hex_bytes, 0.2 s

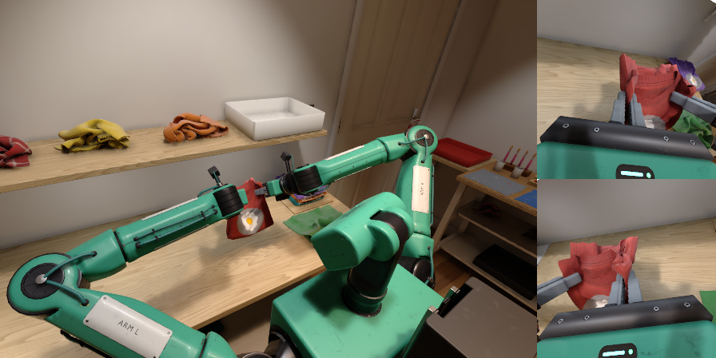R 3 520 792, -67 58 47, 67 20 72, 6. L -98 519 729, -9 57 82, 95 -21 24, 6. Base. Camera 757, 3 51 86, 100 -7 0

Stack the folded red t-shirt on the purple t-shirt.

801806804800800800F40801802807800800800F347E76067FD
